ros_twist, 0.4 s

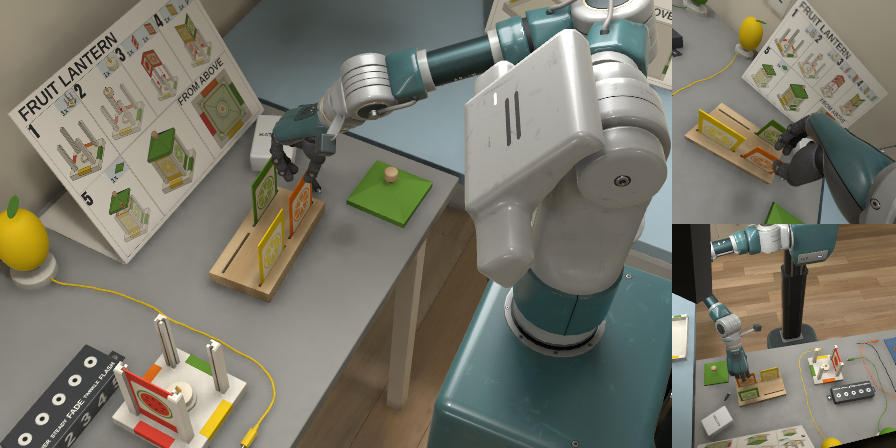R 488 -373 143, 0 0 -100, 100 3 0, 14, tips 15 32 124, 24 61 126, 7 61 125, -9 40 66, -21 39 59. Base. Camera 40 424 1092, 28 -58 -76, -90 -43 0

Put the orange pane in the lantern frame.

twist: {linear: {x: 0.001, y: -0.006, z: -0.040}, angular: {x: 0.00, y: 0.00, z: 0.00}}
gripper: {position: 0.014}
thumb: {thumb_x: 0.000, thumb_y: 0.000, thumb_z: 0.000}
index: {index_x: 0.000, index_y: 0.000, index_z: 0.000}
middle: {middle_x: 0.000, middle_y: 0.000, middle_z: 0.000}
ring: {ring_x: 0.000, ring_y: 0.000, ring_z: 0.000}
little: {little_x: 0.000, little_y: 0.000, little_z: 0.000}
cmd_vel: {linear: {x: 0.000, y: 0.000}, angular: {z: 0.000}}
